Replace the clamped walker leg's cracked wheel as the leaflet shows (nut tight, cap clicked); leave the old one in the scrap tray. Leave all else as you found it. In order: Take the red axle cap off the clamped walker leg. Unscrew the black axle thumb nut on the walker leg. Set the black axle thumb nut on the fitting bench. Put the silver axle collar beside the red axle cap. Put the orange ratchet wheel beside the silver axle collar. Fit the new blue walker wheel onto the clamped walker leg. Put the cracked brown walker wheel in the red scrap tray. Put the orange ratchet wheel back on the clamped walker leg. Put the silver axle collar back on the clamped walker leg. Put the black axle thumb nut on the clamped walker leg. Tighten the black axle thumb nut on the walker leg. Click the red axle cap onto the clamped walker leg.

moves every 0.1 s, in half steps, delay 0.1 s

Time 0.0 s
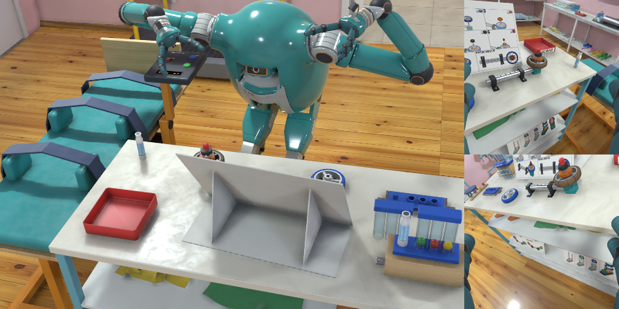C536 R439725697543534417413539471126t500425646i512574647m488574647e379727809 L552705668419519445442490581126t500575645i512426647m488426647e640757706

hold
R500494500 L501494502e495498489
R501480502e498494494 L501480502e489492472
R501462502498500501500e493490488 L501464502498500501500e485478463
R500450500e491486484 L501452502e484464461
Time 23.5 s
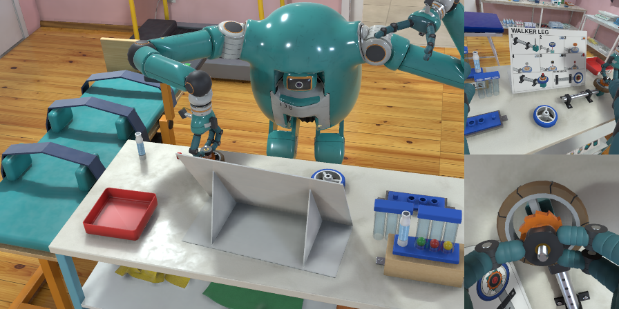C536 R460755603500600499544501590025t500478629i512520630m488520631e414702662 L600687623433519428426490566126t500575645i512426647m488426647e672742664

R500500502502386500500e500498500
R500500502502386500500
R500500502502386500500
R500500502502386500500
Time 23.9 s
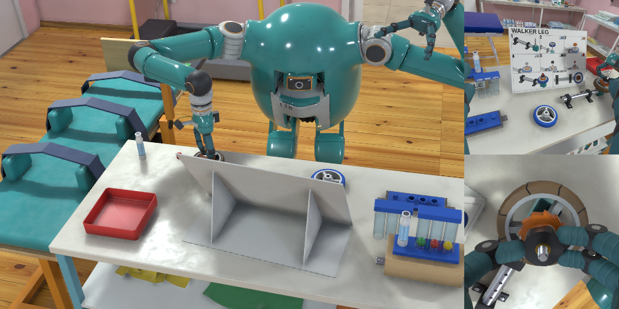C536 R460755603500600499460500591026t500478629i512520631m488520631e414703662 L600687623433519428426490566126t500575645i512426647m488426647e672742664

R500500502502386500500
R500500502502388500500
R500500502502388500500
R500500502500386502500e500498500
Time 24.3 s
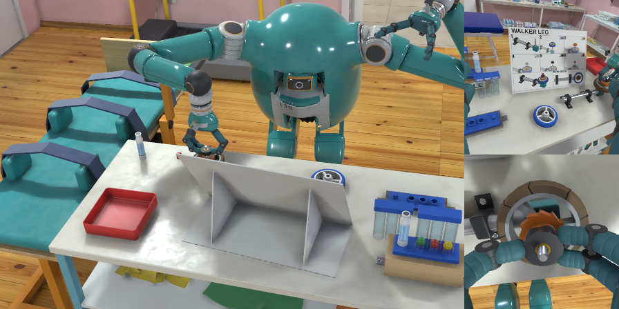C536 R460754603501600500404501529025t500478629i512520631m488520631e413705661 L600687623433519428426490566126t500575645i512426647m488426647e672742664

R500500500500386502500
R500500500502386500500
R500500500500386500500t500518491i500483491m500483490
R500500500500386500500
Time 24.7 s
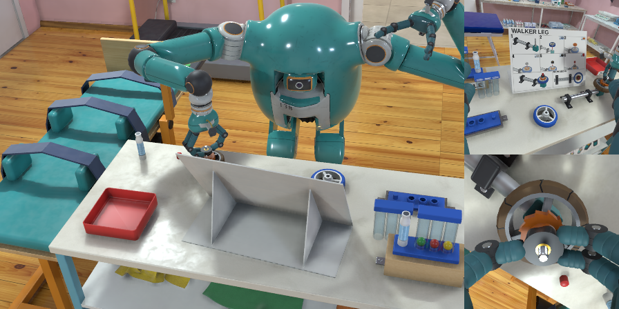C536 R460754604500600500416500446025t500478629i512520630m488520631e414706661 L600687623433519428426490566126t500575645i512426647m488426647e672742664

R500500500500386500500
R500500500500386500500e500500500
R500500500500386500500t500509496i500491496m500491496
R500500500500386500500t500500499i500499500m500499500
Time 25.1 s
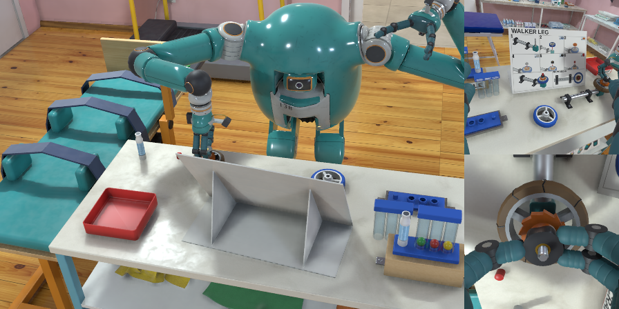C536 R460754604500600500487500401025t500478629i512520630m488520631e413707661 L600687623433519428426490566126t500575645i512426647m488426647e672742664

R502500500500412500500t500498500i500501500m500501500
R502500500500458500500t500497500i500503500m500503500
Rt500497500i500504500m500504500
R500500502t500497500i500504500m500504500
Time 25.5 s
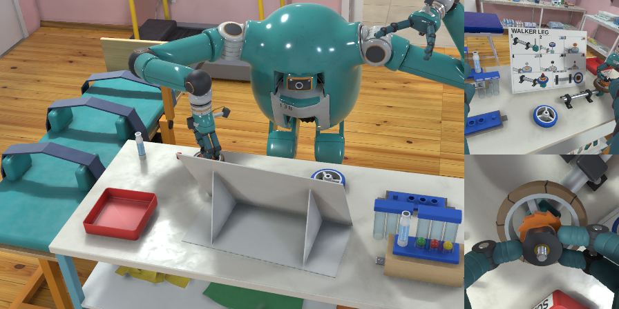C536 R460754603500600500547500412030t500475629i512522631m488521631e413708661 L600687623433519428426490566126t500575645i512426647m488426647e672742664

hold
Rt500499500m500502500
R500500500500526500500
R500500500500574500500t500501501
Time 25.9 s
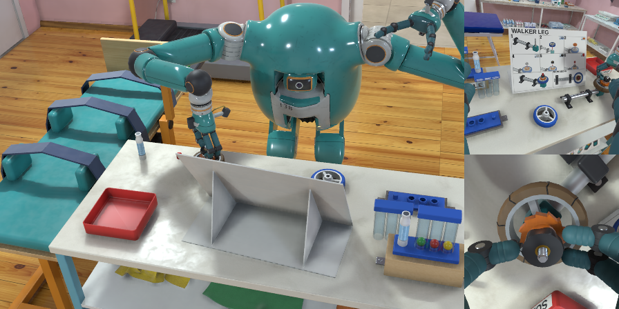C536 R460754604500600500547500412036t500472629i512525631m488525631e413708661 L600687623433519428426490566126t500575645i512426647m488426647e672742664

R500500500500608500500e502488500
R500500500500616500500
R500500498498618502500
R500500498498618502500
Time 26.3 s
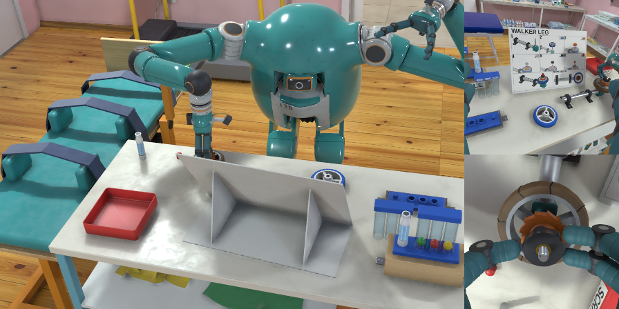C536 R460754604500600500479500402036t500473630i512526631m488526631e413707661 L600687623433519428426490566126t500575645i512426647m488426647e672742664

R500500500498618500500
R500500500500618500500
R500500500500616500500e500488502
R500500500498616500500
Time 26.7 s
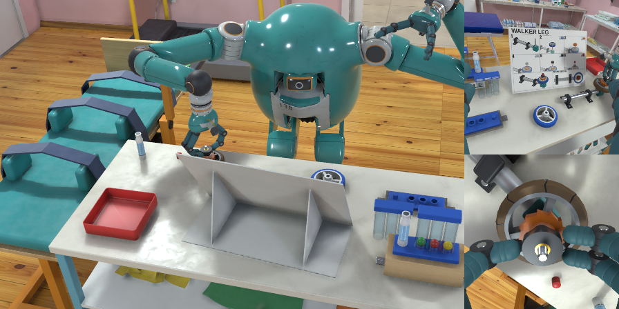C536 R460754604500600500410500456036t500473630i512526631m488526631e414706661 L600687623433519428426490566126t500575645i512426647m488426647e672742664

R500500500498618500500
R502500500500618500500
R500500500500618500500
R500500500500618500500
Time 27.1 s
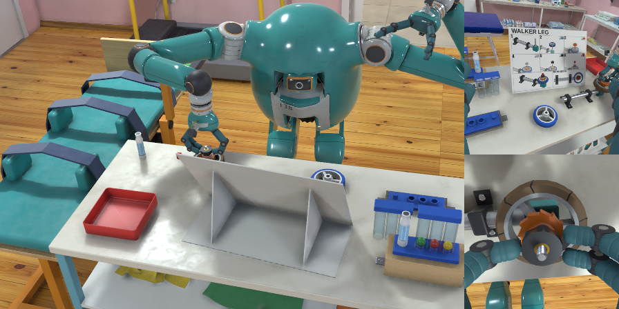C536 R460754604500600500410500543036t500473630i512526631m488526631e414705661 L600687623433519428426490566126t500575645i512426647m488426647e672742664

R500500500498616500500e500490502
R500500500498618502500
R498500500500618502500
R498500498500616500500
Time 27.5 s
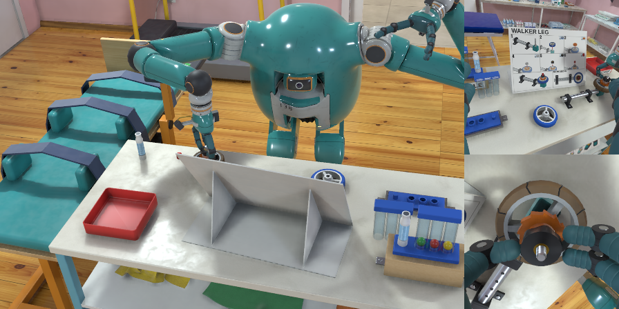C536 R460754604500600500477500597036t500473630i512526631m488526631e414703662 L600687623433519428426490566126t500575645i512426647m488426647e672742664

R500500500500618500500e500490502
R500500500498618500500
R500498500498618500500
R498500500500618500500
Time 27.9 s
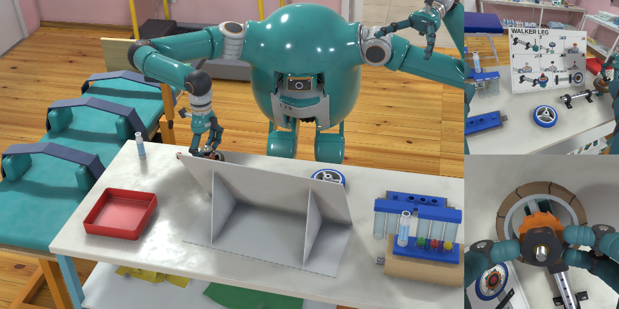C536 R460754603500600500562500579036t500473630i512526631m488526631e414702662 L600687623433519428426490566126t500575645i512426647m488426647e672742664

R498500500500618500500t500505500i500495500m500495500
R500500502500618500500e500488502
R500500502500564500500i500495500m500495500
R502500500500468500500t500498500i500495500m500500499
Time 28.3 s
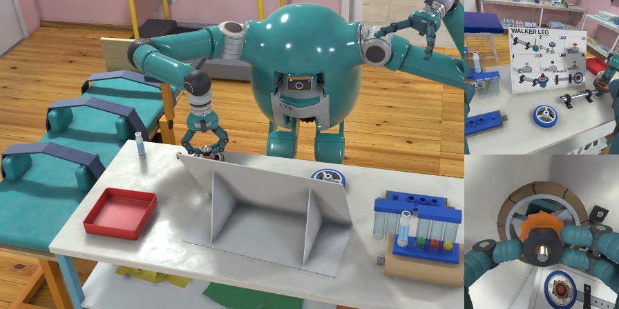C536 R460754604500600500600500501030t500476630i512523631m488523631e414700662 L600687623433519428426490566126t500575645i512426647m488426647e672742664

R502500498500404500500t500505496i500495497m500494496
R500500498500384500500t500514492i500489494m500488494
R500500500502382500500t500520489i500486492m500484493
R500498500502382500500t500518490e502500498
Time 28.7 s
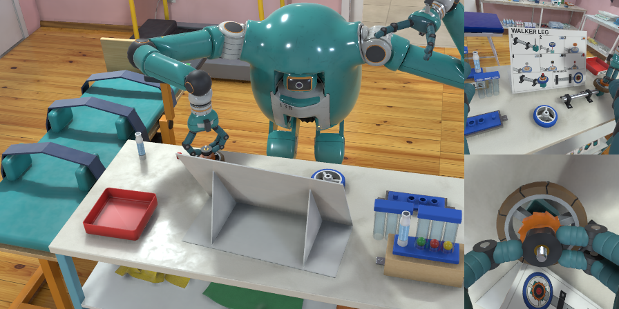C536 R460754604500600500587500550027t500477629i512520630m488521630e414701662 L600687623433519428426490566126t500575645i512426647m488426647e672742664

R502498500500382500500t500519490i500485493m500484493
R502498500500382498500
R502498502502382500500
R502498502500382500500
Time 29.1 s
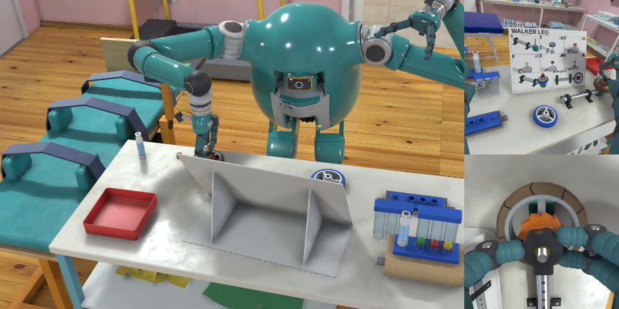C536 R460754603500600500515500599025t500478629i512520630m488520630e414703662 L600687623433519428426490566126t500575645i512426647m488426647e672742664

R502498502500382500500
R502498502502382500500e500498500
R502498502502382500500
R503498504500382498500
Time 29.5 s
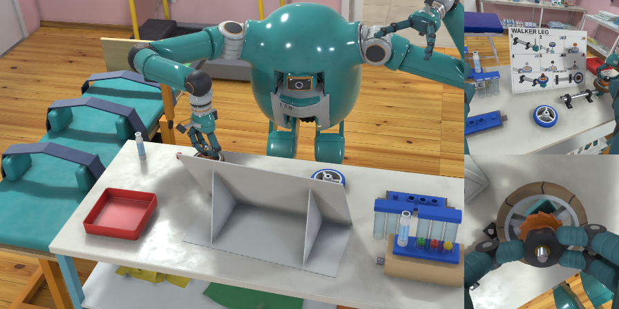C536 R460754603500600500432500574025t500478629i512520630m488520630e414704661 L600687623433519428426490566126t500575645i512426647m488426647e672742664

R501498504500382500500
R501498504502382500500t500517491m500485493
R500498502502382500500
R500498502500382500500
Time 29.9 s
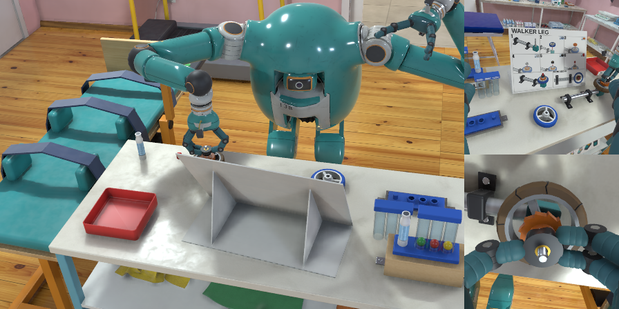C536 R460754603500600500400500493025t500478629i512520630m488520630e414705661 L600687622433519428426490566126t500575645i512426647m488426647e672742664

R498498502500382500500i500486493e498500502
R498498502502382500500
R498498502502382500500t500516491
R498498502500382498500
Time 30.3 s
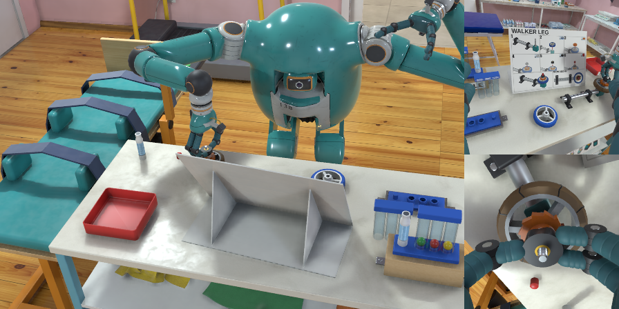C536 R460754603500600500444500417025t500478629i512520630m488520630e414706661 L600687623433519428426490566126t500575645i512426647m488426647e672742664

R498498500500382498500t500509496i500493497m500492497
R498498500502382500500t500501500i500499500m500499500e500498500
R498498500502410502500t500499500i500501500m500501500
R498500500500458500500t500497500i500502500m500503500
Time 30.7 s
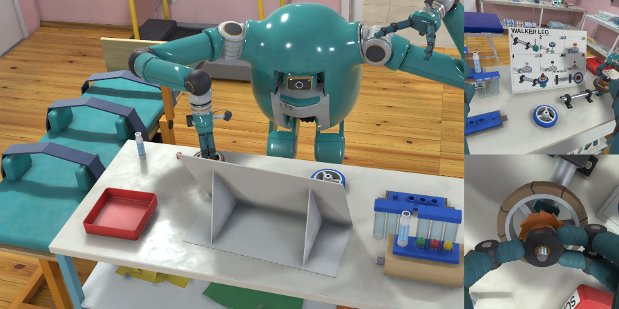C536 R460754604500600500529500404027t500477629i512520631m488521631e413707661 L600687623433519428426490566126t500575645i512426647m488426647e672742664

Rt500497500i500503500m500503500
R500500500500498500500t500497500m500503500
Rt500498499i500503499
Rt500499499
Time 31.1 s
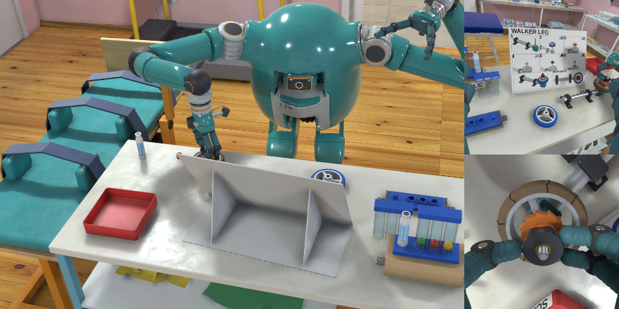C536 R460754604500600500547500412033t500474630i512523631m488524631e413707661 L600687623433519428426490566126t500575645i512426647m488426647e672742664

R500500500500528500500i500502500
R500500500500576500500
R502500500500606500500t500500501
R502500500500616500500
